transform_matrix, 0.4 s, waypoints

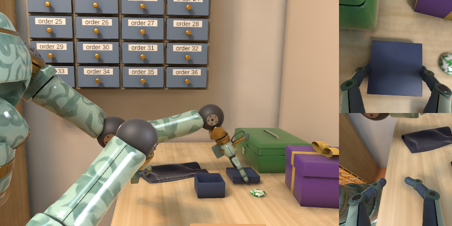R 305 57 72, -11 77 -63, 99 14 0, 26, tips 0 -18 96, 0 18 97. L 582 199 18, 50 0 -87, 1 -100 0, 65, tips 0 39 97, 0 -37 97. Camera 346 -538 299, 6 99 -16, 100 -6 1
right matrix: -0.092 0.990 -0.105 0.305 0.626 0.140 0.767 0.057 0.774 0.004 -0.633 0.072; gripper: 0.026; thumb: 0.000 -0.018 0.096; index: 0.000 0.018 0.097
left matrix: 0.868 0.007 0.497 0.582 0.007 -1.000 0.003 0.199 0.497 0.001 -0.868 0.018; gripper: 0.065; thumb: 0.000 0.039 0.097; index: 0.000 -0.037 0.097

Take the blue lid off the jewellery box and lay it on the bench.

right matrix: -0.092 0.990 -0.106 0.305 0.627 0.140 0.766 0.056 0.774 0.004 -0.634 0.072; thumb: 0.000 -0.019 0.096
left matrix: 0.869 0.008 0.495 0.582 0.007 -1.000 0.004 0.198 0.495 0.001 -0.869 0.013; gripper: 0.050; thumb: 0.000 0.027 0.097; index: 0.000 -0.017 0.096
